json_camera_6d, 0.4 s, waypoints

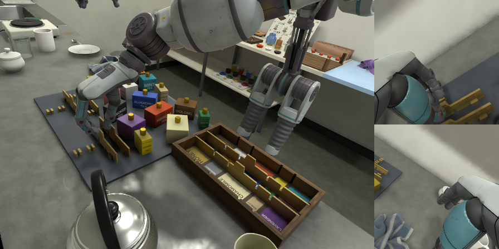R -358 -499 975, -10 82 56, -76 30 -57, 119, tips 21 -14 152, 30 130 154, 6 130 155. L -224 0 607, -16 85 50, 75 -23 62, 14, tips 21 -41 153, 34 -75 155, 9 -75 155. Base. Camera 1339, 10 -82 -56
{"right": {"position": [-0.358, -0.499, 0.975], "rotation": [0.641, 0.487, -0.593, -0.761, 0.302, -0.574], "gripper": 0.119, "thumb": [0.021, -0.014, 0.152], "index": [0.030, 0.130, 0.154], "middle": [0.006, 0.130, 0.155]}, "left": {"position": [-0.224, 0.000, 0.607], "rotation": [-0.646, -0.476, 0.597, 0.746, -0.229, 0.625], "gripper": 0.014, "thumb": [0.021, -0.041, 0.153], "index": [0.034, -0.075, 0.155], "middle": [0.009, -0.075, 0.155]}, "base": [0.000, 0.000, 0.000]}

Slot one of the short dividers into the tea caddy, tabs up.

{"right": {"position": [-0.358, -0.499, 0.974], "rotation": [0.641, 0.487, -0.593, -0.761, 0.302, -0.575], "gripper": 0.119, "thumb": [0.021, -0.014, 0.152], "index": [0.030, 0.130, 0.154], "middle": [0.006, 0.130, 0.155]}, "left": {"position": [-0.226, 0.012, 0.615], "rotation": [-0.645, -0.477, 0.597, 0.747, -0.228, 0.625], "gripper": 0.014, "thumb": [0.022, -0.040, 0.153], "index": [0.034, -0.074, 0.155], "middle": [0.009, -0.075, 0.155]}, "base": [0.000, 0.000, 0.000]}
